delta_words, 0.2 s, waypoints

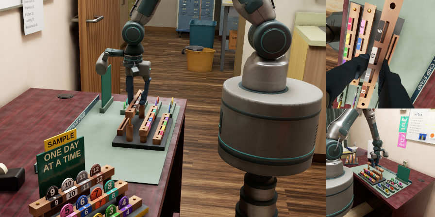R -93 490 1389, 0 100 1, -99 0 14, 26. Base. Camera 616, 1 35 94, 100 -3 0

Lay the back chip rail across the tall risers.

R down 4 near 1 close 26 B500500500
